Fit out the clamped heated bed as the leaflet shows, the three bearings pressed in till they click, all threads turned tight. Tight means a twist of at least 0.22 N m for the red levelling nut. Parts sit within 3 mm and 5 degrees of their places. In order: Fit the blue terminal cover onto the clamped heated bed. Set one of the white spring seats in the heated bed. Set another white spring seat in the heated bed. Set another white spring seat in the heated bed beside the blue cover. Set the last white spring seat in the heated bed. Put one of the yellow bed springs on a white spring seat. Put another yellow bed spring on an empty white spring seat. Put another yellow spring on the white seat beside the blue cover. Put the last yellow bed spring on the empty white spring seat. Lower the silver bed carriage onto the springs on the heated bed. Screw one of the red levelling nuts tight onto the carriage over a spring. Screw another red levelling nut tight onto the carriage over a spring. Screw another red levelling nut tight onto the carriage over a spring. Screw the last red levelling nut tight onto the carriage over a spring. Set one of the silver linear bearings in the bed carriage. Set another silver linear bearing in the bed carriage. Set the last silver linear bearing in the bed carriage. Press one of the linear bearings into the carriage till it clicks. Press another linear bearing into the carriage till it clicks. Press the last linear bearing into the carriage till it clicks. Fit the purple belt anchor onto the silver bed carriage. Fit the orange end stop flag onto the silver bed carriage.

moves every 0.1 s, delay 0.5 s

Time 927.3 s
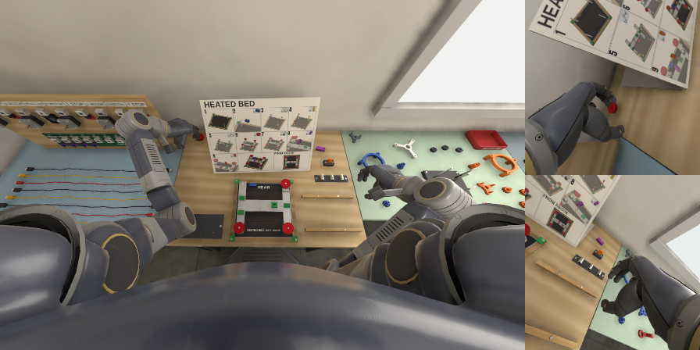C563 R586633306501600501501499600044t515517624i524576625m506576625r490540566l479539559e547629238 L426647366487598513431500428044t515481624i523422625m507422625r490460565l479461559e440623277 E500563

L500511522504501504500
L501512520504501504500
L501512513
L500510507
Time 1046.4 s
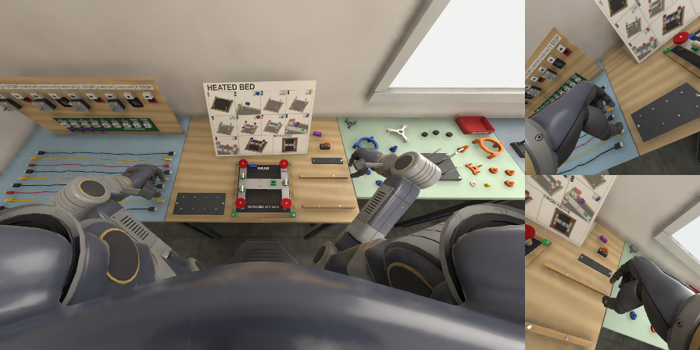C563 R582639329493600501508500600017t515524625i515569626m506543575r490541566l479539559e548630251 L417633309500600500498500400021t515478624i516428626m506457574r490460566l479461559e454629240 E500563

R491512549501505504500
R491512548502505503500
R491513548502505504500
R492514547501505504500
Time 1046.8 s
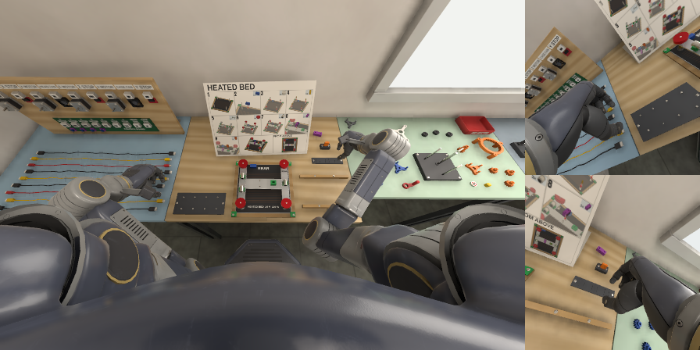C563 R578644351487599502515500599017t515524625i515569626m506543575r490541566l479539559e543626267 L417633309501600500498500400021t515478624i516428626m506457574r490460566l479461559e454629240 E500563

R493514542501505504500
R496514527
R499513512
R500510503
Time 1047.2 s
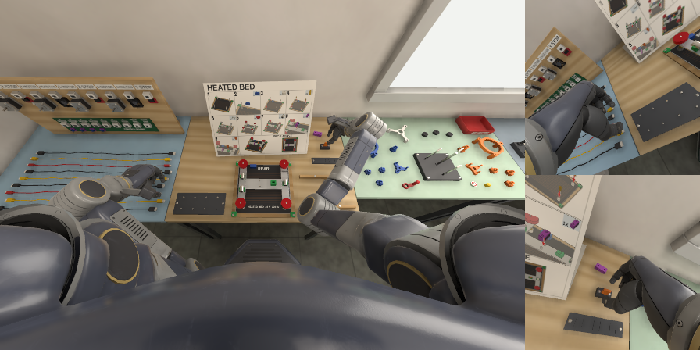C563 R574650373481598504521500598017t515524625i515569626m506543575r490541566l479539559e540619282 L417633309501600500498500400021t515478624i516428626m506457574r490460566l479461559e454629240 E500563

R501508500
hold
hold
R500500499
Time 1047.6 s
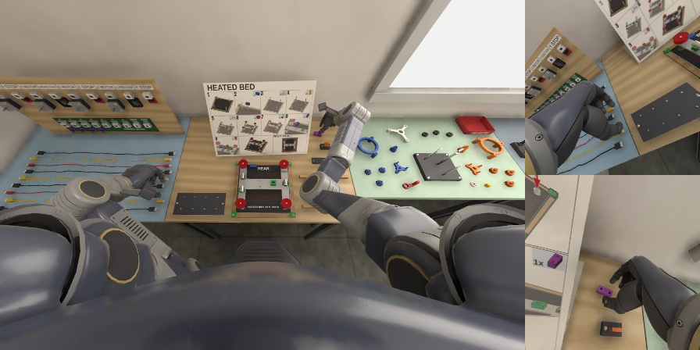C563 R571656391476597506527501596017t515524625i515569626m506543575r490541566l479539559e542612293 L417633309501600500498500400021t515478624i516428626m506457574r490460566l479461559e454629239 E500563

hold
hold
hold
R500507498
